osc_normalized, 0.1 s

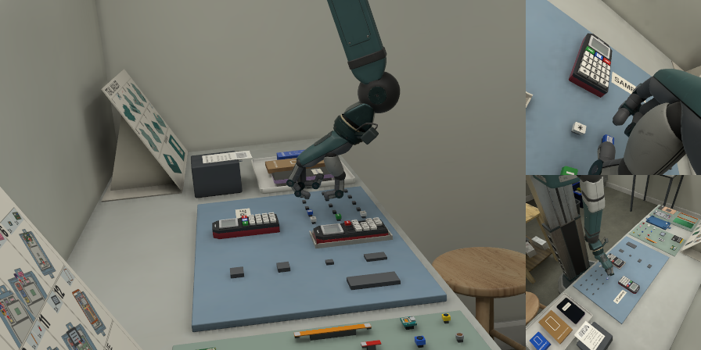R 461 -56 848, 6 0 -100, 98 -18 6, 14, tips 17 27 107, 17 67 108, 6 44 74. Camera 462 1191 1249, 8 -96 -26, -99 -5 -9

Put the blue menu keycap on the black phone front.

[0.028, -0.030, -0.056, 0.003, 0.009, -0.016, 0.72, 0.000, 0.000, 0.000, 0.000, 0.000, 0.000, 0.000, 0.000, 0.000]
